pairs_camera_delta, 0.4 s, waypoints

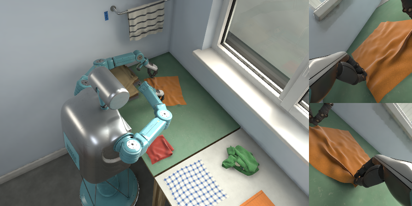R 23 -16 1781, -4 62 78, 92 -28 27, 0, tips 15 37 126, 23 50 126, 4 51 126. L -17 -207 1931, -3 63 78, -100 4 -7, 0, tips 13 -41 124, 22 -46 124, 4 -47 124. Base. Camera 2218, 3 -62 -78

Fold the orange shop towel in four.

R: position x=+1 y=-5 z=-14 rotation rx=-0.4 ry=+0.1 rz=-0.2 thumb thumb_x=+1 thumb_y=+18 thumb_z=-6 index index_x=-3 index_y=-11 index_z=-5 middle middle_x=+0 middle_y=-6 middle_z=-3 | L: position x=+1 y=-6 z=-13 rotation rx=-0.1 ry=+0.0 rz=+0.0 grip=+1 thumb thumb_x=+3 thumb_y=-8 thumb_z=-3 index index_x=-1 index_y=+1 index_z=-1 middle middle_x=+0 middle_y=+0 middle_z=-1 | base forward=+0 left=+0 turn_left=+0.0
